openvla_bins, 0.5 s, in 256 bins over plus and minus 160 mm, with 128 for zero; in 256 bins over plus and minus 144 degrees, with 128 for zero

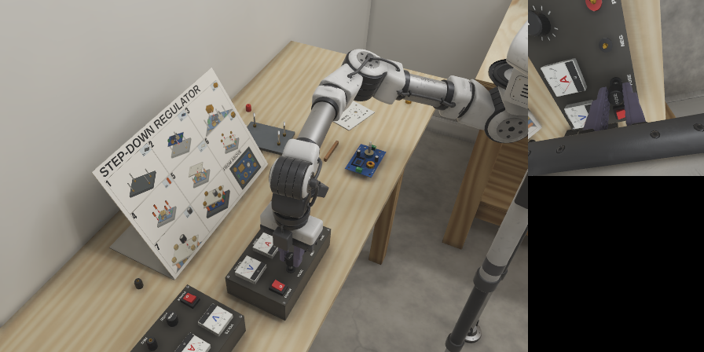R 55 164 1018, 3 72 69, 86 33 -38, 19. Base. Camera 930, -4 -72 -70

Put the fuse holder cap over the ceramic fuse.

128 134 134 128 128 128 1 128 128 128
